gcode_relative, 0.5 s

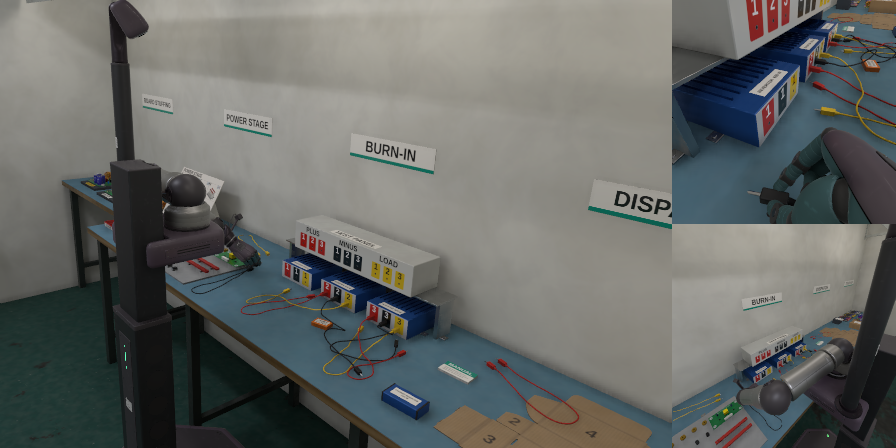R 505 262 53, 56 7 -82, 13 -99 0, 1, tips 15 34 124, 17 57 126, 6 44 64, -10 41 57, -21 41 52. Base. Camera -694 -1472 887, 66 69 -29, 74 -68 5

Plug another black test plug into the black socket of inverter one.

G91 G1 X-2.7 Y-96.4 Z22.7 A0.0 B1.2 C-6.3 S0.0
M100 (thumb) 1.2 1.0 0.0
M100 (middle) 0.0 1.0 -0.7
M100 (ring) -0.9 0.9 -1.8
